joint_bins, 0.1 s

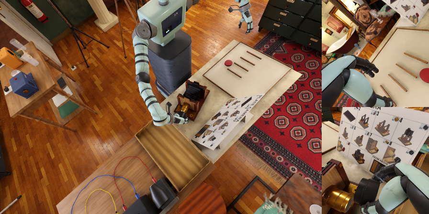R joints 60 52 -17 39 120 -105 20, 599 -393 177, -37 49 -79, 93 27 -26, 44, tips 9 8 104, 20 64 105, 7 65 105. L joints 78 104 -74 127 87 -53 58, 461 333 251, 0 1 -100, -98 17 0, 56, tips 13 -4 104, 20 -74 105, 5 -73 105. Torso joints 215. Base. Camera 867 -569 1037, -43 13 -89, 64 75 -20

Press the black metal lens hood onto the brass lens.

128 128 128 128 128 128 128 93 128 128 128 128 128 128 128 128 128 128 128 128 128 128 128 128 179 128 128 128 128 128 128 128 128 128 128 128 128 128
